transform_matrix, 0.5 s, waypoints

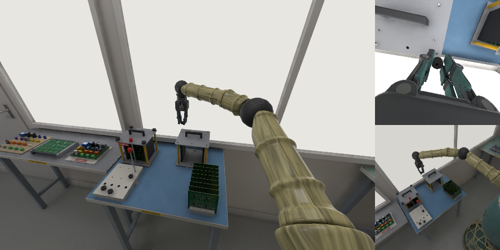R 986 -218 1114, -1 0 -100, 54 84 0, 24. Base. Camera 138 -25 1555, 85 -23 -48, -26 -97 0
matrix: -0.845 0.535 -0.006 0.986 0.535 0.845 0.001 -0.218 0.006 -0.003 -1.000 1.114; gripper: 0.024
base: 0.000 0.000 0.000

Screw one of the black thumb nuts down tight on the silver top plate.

matrix: -0.845 0.535 -0.006 0.983 0.535 0.845 0.001 -0.219 0.006 -0.003 -1.000 1.082; gripper: 0.000
